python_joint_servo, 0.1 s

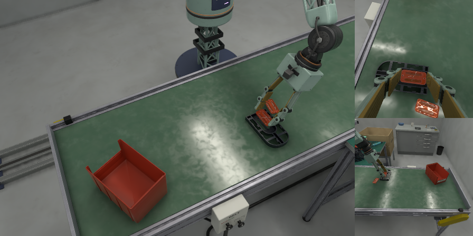R joints 8 63 75 -35 48 106, 944 -274 821, -7 -42 -90, -100 0 8, 77. Torso joints 166. Base. Camera 1517 -876 1719, -60 24 -76, 43 90 -6
arm.servo_j([0.140, 1.103, 1.308, -0.608, 0.842, 1.849])
arm.gripper.move(0.077)
torso.move(0.166)
base.move(0.000, 0.000, 0.000)

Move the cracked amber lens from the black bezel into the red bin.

arm.servo_j([0.139, 1.098, 1.305, -0.603, 0.855, 1.844])
arm.gripper.move(0.073)
